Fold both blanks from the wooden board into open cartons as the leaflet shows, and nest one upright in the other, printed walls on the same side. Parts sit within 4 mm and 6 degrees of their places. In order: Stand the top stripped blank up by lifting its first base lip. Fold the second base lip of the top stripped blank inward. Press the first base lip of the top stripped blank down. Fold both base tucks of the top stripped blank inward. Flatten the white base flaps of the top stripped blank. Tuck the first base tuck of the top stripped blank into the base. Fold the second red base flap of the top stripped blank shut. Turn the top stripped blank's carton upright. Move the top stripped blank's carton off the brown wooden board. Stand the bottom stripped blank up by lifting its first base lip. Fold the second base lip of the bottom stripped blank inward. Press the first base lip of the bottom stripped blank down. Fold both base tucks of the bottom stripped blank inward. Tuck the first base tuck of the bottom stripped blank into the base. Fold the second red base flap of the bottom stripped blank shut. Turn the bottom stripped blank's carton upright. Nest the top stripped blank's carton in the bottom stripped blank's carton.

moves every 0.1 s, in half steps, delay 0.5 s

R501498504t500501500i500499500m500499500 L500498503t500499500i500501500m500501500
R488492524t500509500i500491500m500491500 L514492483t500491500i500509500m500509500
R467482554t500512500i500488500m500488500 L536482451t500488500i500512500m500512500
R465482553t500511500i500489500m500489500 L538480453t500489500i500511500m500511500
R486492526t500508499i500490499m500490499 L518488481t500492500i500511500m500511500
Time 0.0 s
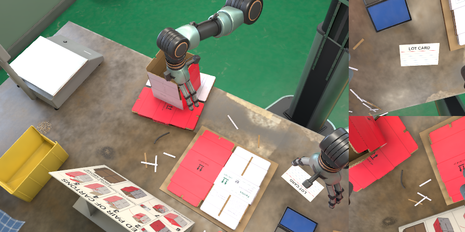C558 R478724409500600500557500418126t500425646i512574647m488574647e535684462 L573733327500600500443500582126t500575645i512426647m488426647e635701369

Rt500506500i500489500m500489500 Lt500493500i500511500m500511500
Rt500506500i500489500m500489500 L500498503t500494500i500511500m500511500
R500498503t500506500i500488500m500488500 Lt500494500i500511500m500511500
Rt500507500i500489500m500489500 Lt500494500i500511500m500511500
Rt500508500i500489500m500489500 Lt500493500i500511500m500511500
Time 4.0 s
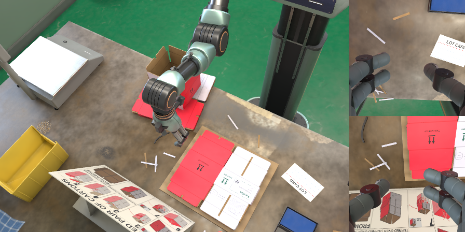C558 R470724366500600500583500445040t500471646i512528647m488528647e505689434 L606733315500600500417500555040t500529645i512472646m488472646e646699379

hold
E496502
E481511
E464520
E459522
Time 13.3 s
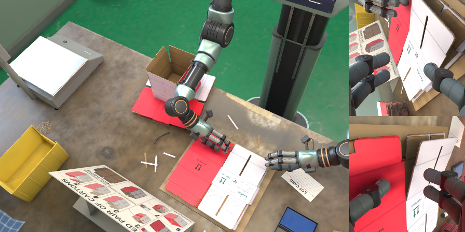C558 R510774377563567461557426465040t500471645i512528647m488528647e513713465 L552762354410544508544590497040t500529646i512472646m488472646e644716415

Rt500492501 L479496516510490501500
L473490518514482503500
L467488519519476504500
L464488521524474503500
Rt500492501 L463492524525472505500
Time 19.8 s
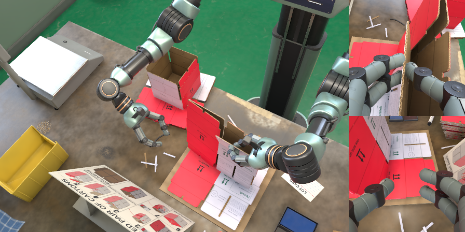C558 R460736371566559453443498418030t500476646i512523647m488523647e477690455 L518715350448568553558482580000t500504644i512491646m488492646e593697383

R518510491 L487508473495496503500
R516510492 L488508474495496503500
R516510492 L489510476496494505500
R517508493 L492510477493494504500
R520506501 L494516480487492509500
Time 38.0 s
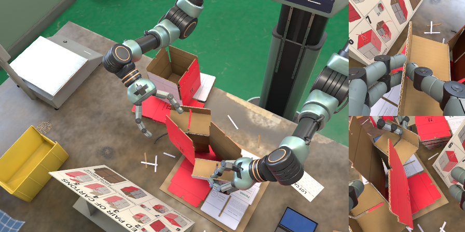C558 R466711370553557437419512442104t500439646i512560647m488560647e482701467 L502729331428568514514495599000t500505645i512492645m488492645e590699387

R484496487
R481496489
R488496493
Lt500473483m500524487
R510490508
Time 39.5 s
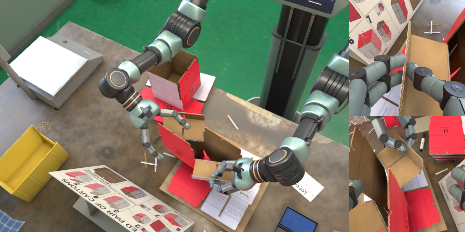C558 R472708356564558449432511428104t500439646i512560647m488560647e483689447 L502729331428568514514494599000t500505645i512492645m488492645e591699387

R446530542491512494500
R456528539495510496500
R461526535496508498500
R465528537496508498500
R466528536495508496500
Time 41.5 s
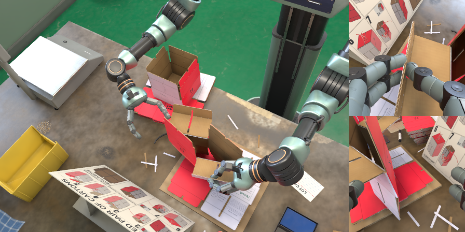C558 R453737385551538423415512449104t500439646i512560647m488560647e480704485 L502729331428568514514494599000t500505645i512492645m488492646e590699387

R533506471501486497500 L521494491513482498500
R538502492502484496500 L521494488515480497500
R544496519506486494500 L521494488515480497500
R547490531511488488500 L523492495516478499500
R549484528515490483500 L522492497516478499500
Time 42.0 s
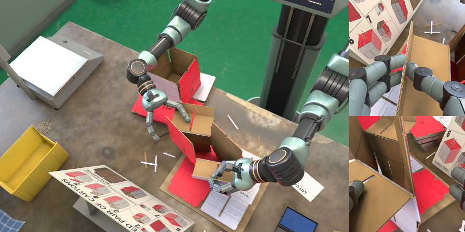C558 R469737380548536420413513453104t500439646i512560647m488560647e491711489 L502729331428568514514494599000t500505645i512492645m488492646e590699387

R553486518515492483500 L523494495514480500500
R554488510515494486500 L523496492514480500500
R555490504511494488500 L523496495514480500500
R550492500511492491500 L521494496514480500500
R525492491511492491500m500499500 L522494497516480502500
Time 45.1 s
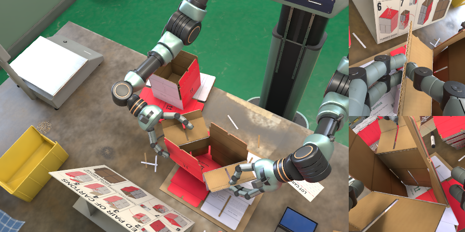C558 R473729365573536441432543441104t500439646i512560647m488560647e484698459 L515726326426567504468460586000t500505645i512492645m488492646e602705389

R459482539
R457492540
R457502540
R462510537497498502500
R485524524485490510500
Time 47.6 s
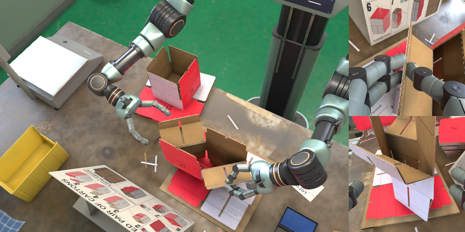C558 R456728378577535446439513422104t500439646i512560647m488560647e472686458 L513726327426567512478460589000t500505645i512492645m488492646e599702386

hold
R517506501501504502500
R527516497503508501500
R531522496503512498500
R528520496502514499500
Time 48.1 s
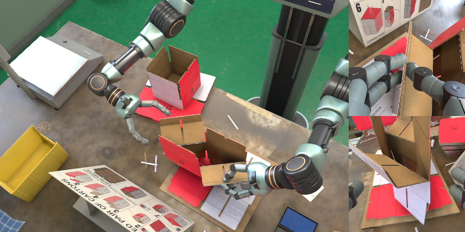C558 R456728378577535446439513422104t500439646i512560647m488560647e472686458 L511726328428567518485460590000t500505645i512492645m488492646e597699383

R531520492502510499500
R532514486501506497500
R530512480499506498500
R527510480
R517504489500502500500
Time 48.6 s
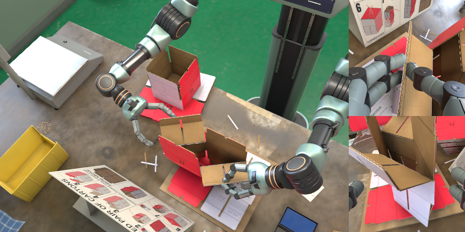C558 R461732377573536442434515426104t500439646i512560647m488560647e476693462 L511726328428567518485460590000t500505645i512492645m488492646e597699383

R508500497 Li500525485m500526485
hold
hold
hold
R504498495500502500500 L503498501500498500500
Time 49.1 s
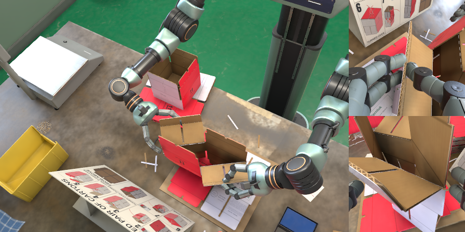C558 R468736372570535438430516430104t500439646i512560647m488560647e482699465 L511726328428567518485460590000t500505645i512492645m488492646e597699383

R510500489
R522504490501500502500 L506498501500496500500
R532506498501498502500 L507498500500492500500
R533502514 L509498499502492499500
R531496530503498498500 L510498501502494499500
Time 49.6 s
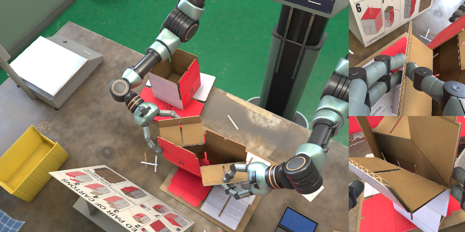C558 R468736372570535438430516431104t500439646i512560647m488560647e482699464 L511726328428567518485460590000t500505645i512492645m488492646e597699383

R530492535507500493500 L508498502501494502500
R533490531510502489500 L506498501501494502500
R536490526512502490500 L507498500502494499500
R540490524512502490500 L509498499502494499500
R540490521512502490500 L507500500500494500500
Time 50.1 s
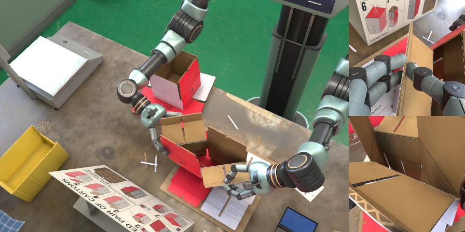C558 R474738372570536438430516431104t500439646i512560647m488560647e486703466 L512726327427567515480459589000t500505645i512492645m488492646e598701384

R544490519511504491500 L507500500500492500500
R544492516507504493500 L507498500502494499500
R542494513507502493500 L507496500502494499500
R532494501509504492500 L509498499502490499500
R519492492511506491500 L512500500502488499500
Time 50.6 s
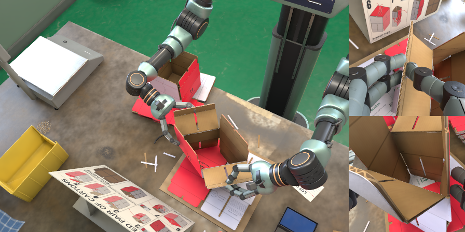C558 R483736379572536441431530434104t500439646i512560647m488560647e491709475 L513726327427567512475458587000t500505645i512492645m488492646e599702385

R510494493
hold
hold
hold
hold
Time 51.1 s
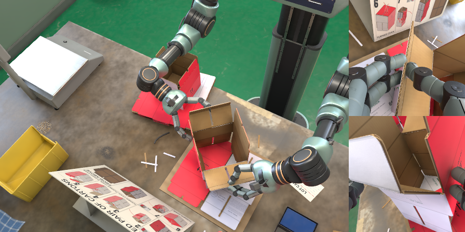C558 R493734381572536441431541440104t500439646i512560647m488560647e498713480 L515727326427568507468457585000t500505645i512492645m488492646e600704387

R501494487507504493500 L520496506500488500500
R500492471512508490500 L539496508500478500500
R504492466513512494500 L547498513498476501500
R511494469508516502500 L545496514498476501500
R516500473501516509500 L544498516500474500500
R521504477494516513500 L543498517500474500500
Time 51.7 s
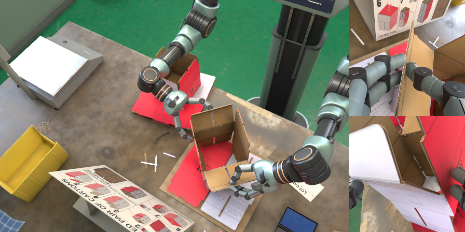C558 R493734380572536441431544442104t500439646i512560647m488560647e499713480 L516727326427568505466457584000t500505645i512492645m488492646e601704388

R520506480490512518500 L541498519500476500500
R521508481489508524500 L539498520498476501500
R521508484489502524500 L535500517498478501500
R520510487488498525500 L531500518501480502500
R516512492488498525500 L523500513500486500500
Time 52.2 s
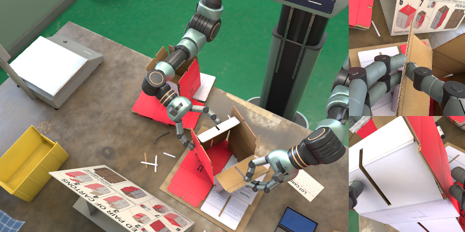C558 R495733371564540435425547455104t500439646i512560647m488560647e502713475 L528726329427568487447457573000t500505645i512492645m488492646e611712398

R511510495489498524500 L513502508500492500500
R502506496 L505502504500496500500
R494500494498500504500
R492500496 L499498503
hold
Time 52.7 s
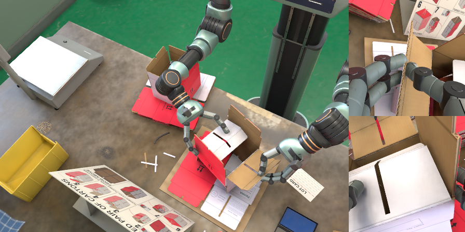C558 R500736366553545428415525453104t500439646i512560647m488560647e512716475 L538726333431567472434457561000t500505645i512492645m488492646e619717409

hold
hold
hold
hold
hold
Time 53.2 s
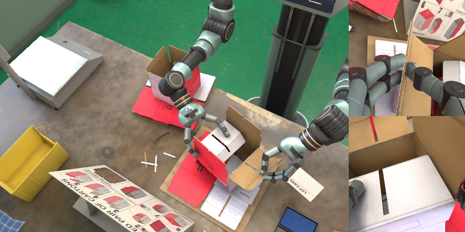C558 R500738365549547426414516452104t500439646i512560647m488560647e515716474 L539727333432567471432457560000t500505645i512492645m488492646e620718412

hold
L499498503
hold
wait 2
L502498506492504498500t500485492i500513494m500514493
L504498509484510494500t500499500i500501500m500501500
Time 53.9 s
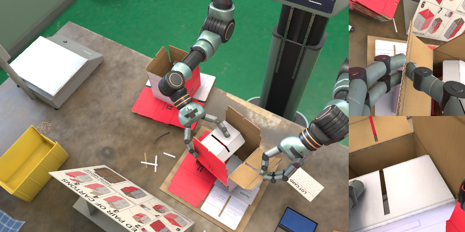C558 R500738365549547426414516452104t500439646i512560647m488560647e515716474 L539727334432567471432457560000t500505645i512492645m488492646e620718412

L503498512481512493500t500501500i500499500m500499500
L504496514481510496500t500503500i500498500m500497500
L509496518476500506500t500503499i500497499m500497499
L514496522469492518500t500508500i500494500m500494500
L516494525466490525500m500496500
L516494525466490525500i500498501m500498501
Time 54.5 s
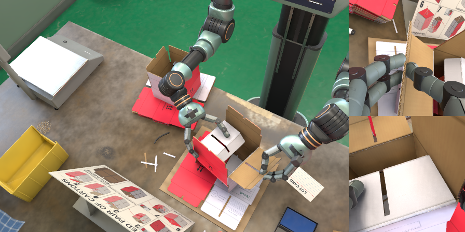C558 R500738365549547427414516452104t500439646i512560647m488560647e515716474 L539727334432567469434462564000t500506645i512491646m488491646e620718414

L515498523467490526500
L516500521470490527500t500501500
L517502518474490526500
L514500515478492524500
L513502513481494522500
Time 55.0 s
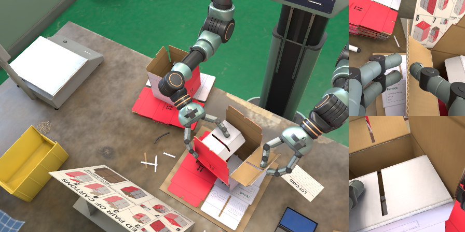C558 R500738365549547427414516452104t500439646i512560647m488560647e515716474 L541726339427550453436474572011t500513645i512485646m488485646e625719430

L511500510485494517500
L509500506488496515500
L507500507490496514500
L507500507489496512500
L507500507490496511500
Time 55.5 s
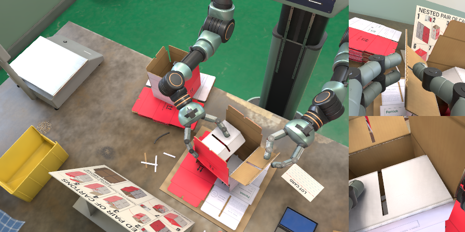C558 R500738365549547426414516452104t500439646i512560647m488560647e515716474 L545725343424518438435477573013t500516645i512485647m488485647e631717448

L506498506
L502496503497500502500
L501498502498500501500
hold
L501498502
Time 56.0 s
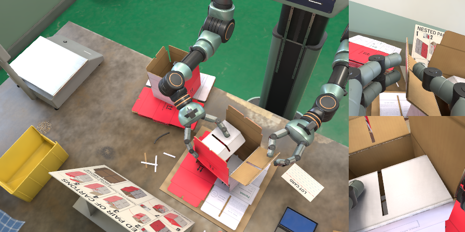C558 R500738365549547426414516452104t500439646i512560647m488560647e515716474 L547725345426500433435477572013t500516645i512485647m488485647e633715451

Lt500496500i500504500m500505500
Lt500495500i500505500
Lt500495500i500505500m500505500
Lt500495500i500505500m500506500
Lt500495500i500505500m500506500
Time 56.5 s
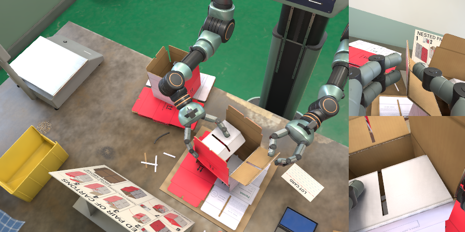C558 R500738365549547426414516452104t500439646i512560647m488560647e515716474 L548725345427496432435476572013t500516645i512485647m488485647e633715452

Lt500495500i500505500m500505500
Lt500489494i500509495m500508495
Lt500477486i500518490m500517490
Lt500469478i500525485m500525485
Li500524486m500524486
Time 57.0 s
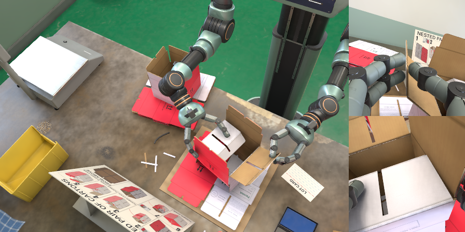C558 R500738365549547426414516452104t500439646i512560647m488560647e515716474 L548725345427496432435476572001t500510646i512491647m488492647e633715452

Li500525486m500525486
hold
L501500502496500498500t500471480
L501506502483500485500
L501512502467500471500
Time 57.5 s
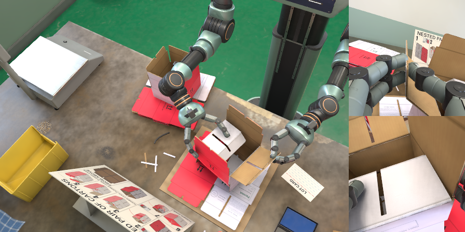C558 R500738365549547426414516452104t500439646i512560647m488560647e515716474 L548725345427496432435476572000t500507645i512493646m488494646e633715452

L501516504460500464500
L499518506460502464500
L497520507459502463500
L497516507459500463500
L496510508459500463500
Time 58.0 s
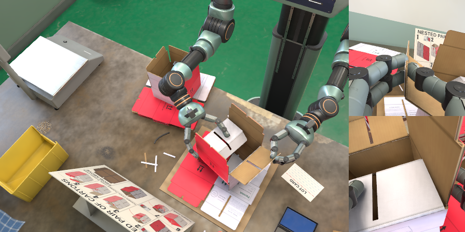C558 R500738365549547426414516452104t500439646i512560647m488560647e515716474 L548726345426496433433488574000t500506644i512493646m488494646e633715451

L496504508460500464500
L496504508460500464500
L496506508463500465500
R501498502 L497508507477500477500
R500496500 L499512503493500493500
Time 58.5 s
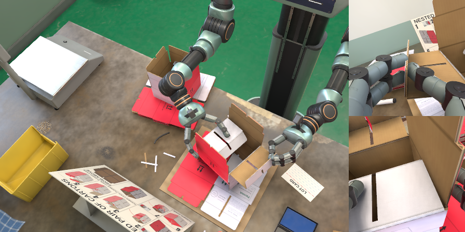C558 R500738365549547426414516452104t500439646i512560647m488560647e515716474 L547731347424496435439540568000t500506644i512493646m488494646e633716450

R498486497 L499500498512500511500
R494478502 L501484497529500526500
R473482528 L499468498536500536500
R452490558 L499462503539498537500
R445496572 L499464510539498537500
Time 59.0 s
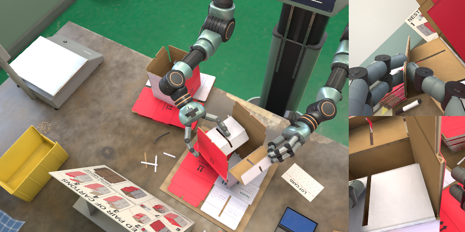C558 R500737365549547426414516452104t500439646i512560647m488560647e515716474 L546731349423497436453570553000t500506644i512492646m488494646e632715451

R449500567498498501500 L498468511537500535500
R475514543493492504500 L498482504523500521500
R505528518489486509500 L501494497507500507500
R521534510488482510500
R525530510489482509500
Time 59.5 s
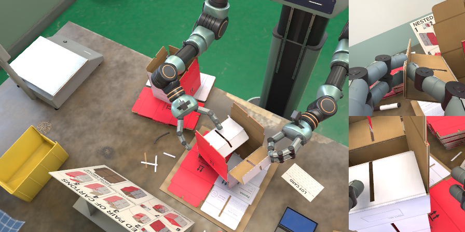C558 R493734372549547427413516452104t500439646i512560647m488560647e509716480 L546725348425497434438536569000t500506644i512492646m488494646e631715453

R531524504491486508500
R531518496493490507500
R521508496495494503500
hold
L501500502
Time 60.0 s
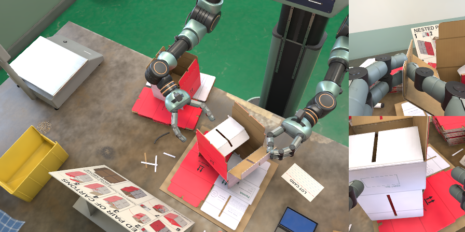C558 R490740381554545429419506442104t500439646i512560647m488560647e503716489 L545723348425496434434518573000t500506644i512493646m488494646e630715455

hold
hold
R516498513501508502500
R533498524501516502500
R538498521498516501500
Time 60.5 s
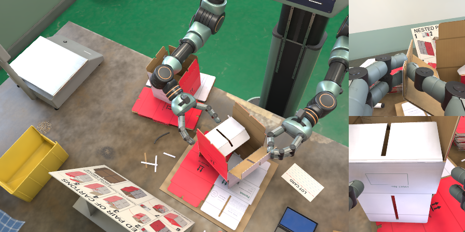C558 R495743381557543430422500437104t500439646i512560647m488560647e507717487 L545722348425496434434518573000t500506644i512493646m488494646e630714455

R532496508498512501500
R516498495500504500500
R500500486500496500500
R490500485500492500500
R491500487500492500500
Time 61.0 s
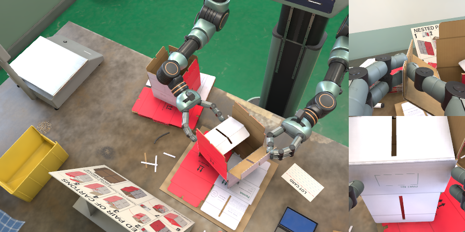C558 R499743383551544426418500443104t500439646i512560647m488560647e512718492 L545723348425496434434518573000t500506644i512493646m488494646e630714455

R491498487500492500500t500501500
R494498487500492500500
R494498487500492500500
R494498487500492500500
Rt500501500
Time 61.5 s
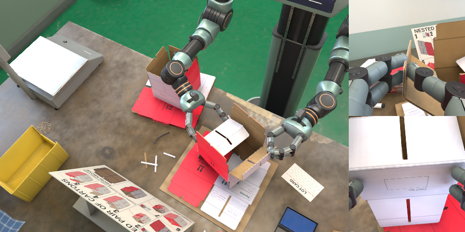C558 R501743381552544426418500442105t500438645i512560647m488560647e515718491 L545722348425496434434518573000t500506644i512493646m488493646e630714455

R501498497
hold
Rt500502500
Lt500478486i500519490m500520489
Lt500492496i500507497m500507497
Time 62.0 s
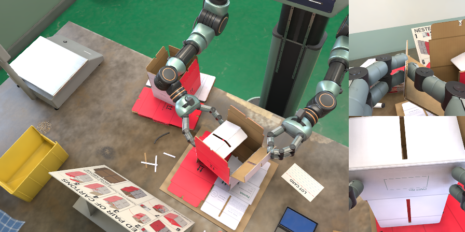C558 R498743378557544430423500437105t500438645i512560647m488560647e510717485 L545722348425496434434518573000t500506644i512493646m488493646e630714455

Rt500501501 Lt500501500i500499500m500499500
Ri500499500 Lt500502500i500498500m500498500
Lt500503500i500497500m500498500
Lt500503500i500496500m500497500
Lt500512500i500488500m500488499
Lt500520500i500481500m500480499
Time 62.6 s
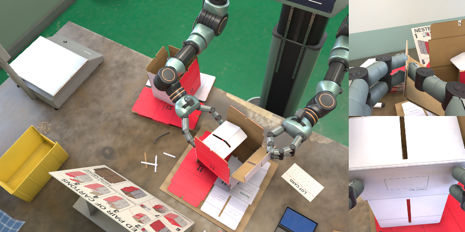C558 R498743378557544431423500436104t500439645i512561647m488560647e510717485 L545722348425496434434518573000t500507644i512493646m488492647e630714455

Lt500526501i500475501m500475500
Rt500499499 Li500481500
Lt500515500
Lt500510500m500496500
Lt500508500
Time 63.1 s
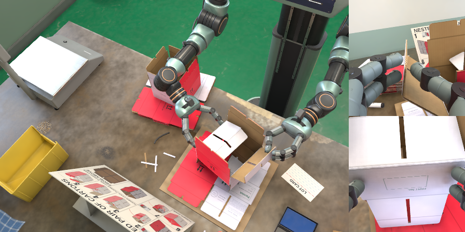C558 R498743378557544431423500437104t500440646i512560647m488560647e510717484 L545723348425496434434518573015t500516645i512484646m488484646e630714455

Lt500507500
L502498503
L509500511
Ri500501500 L519500518t500503500
Rt500500501 L534500530t500501500
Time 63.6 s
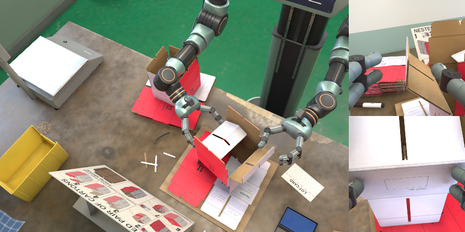C558 R498743378557544431423500436104t500439645i512560647m488560647e510717485 L545722348425496434434518573060t500539645i512463646m488462647e630714455

L544502538497502499500
L540512514483516489500t500499500
L528522481468528480500t500498500
Ri500499500 L521520467464534478500t500497500
L516514470461536478500t500497500
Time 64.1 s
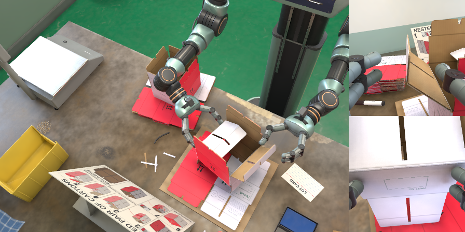C558 R498743378557544431423500436105t500439645i512560647m488560647e510717484 L548723351425496434434518573064t500543645i512462646m488462647e632714456

L507506481461534478500
L501498490460536479500
L499494496460536479500t500499500
L498494494460536479500
L496496493459538481500
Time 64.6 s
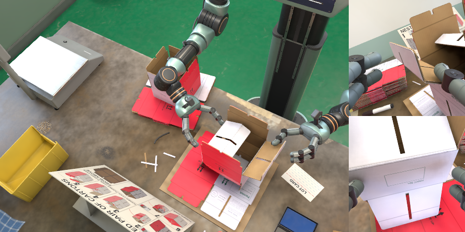C558 R499743378557544431423500437105t500439646i512560647m488560647e510717484 L556727350412495453456544578062t500541645i512462646m488462647e652713443

L495496492460538483500
L493494490461538485500
L492494491461540485500
L492498488464542485500
L493500486463544488500
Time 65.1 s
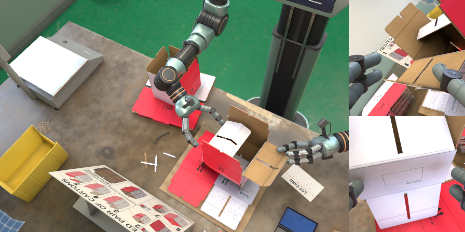C558 R499743378557544430423500437104t500439646i512560647m488560647e510717485 L556727348401502487493577563060t500540646i512462646m488462647e660712421

L492504481465544490500
L491508475466546491500
L487512473470548494500
L484514472473550496500
L480512477480542499500
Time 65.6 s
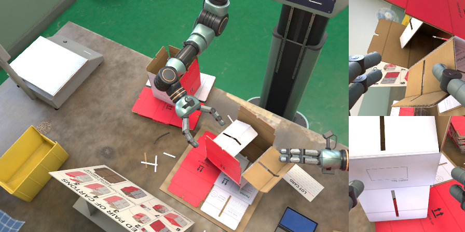C558 R499743378557544430423500437104t500439646i512560647m488560647e510717485 L554727345404517522523593528060t500539646i512462646m488462647e652711402

L479508483487534502500
L478510485489530502500
L481506489492526503500t500502500
L489502498496514501500
Lt500503500
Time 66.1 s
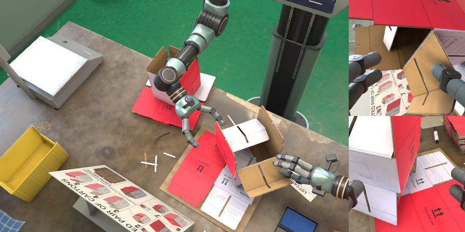C558 R499743378557544431423500437104t500439646i512560647m488560647e510717485 L551731338422532554530595488059t500538645i512462646m488462647e630705382

hold
hold
hold
hold
Lt500502501
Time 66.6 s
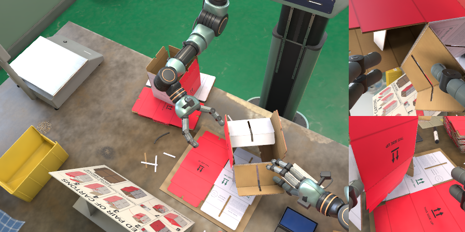C558 R498743378557544431423500437104t500439646i512560647m488560647e510717485 L547733335434534567524594476059t500538645i512462646m488462647e612692368

hold
hold
Lt500502500
R498498504
R484498505
